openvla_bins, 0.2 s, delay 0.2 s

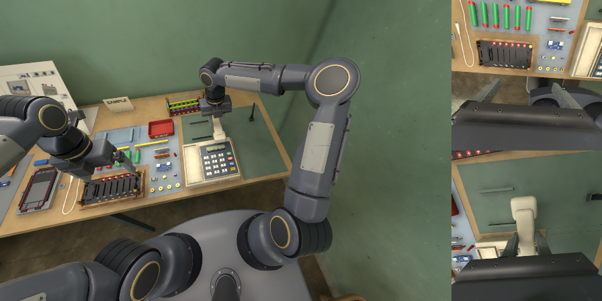R -37 -112 689, 0 54 84, 98 -19 12, 34. L -326 64 468, 0 54 84, 98 -17 11, 110. Base. Head -12 57. Camera 606, 0 -54 -84

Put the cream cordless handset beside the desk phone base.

106 159 109 128 128 128 69 128 128 128 128 128 128 255 128 128 128 128 128
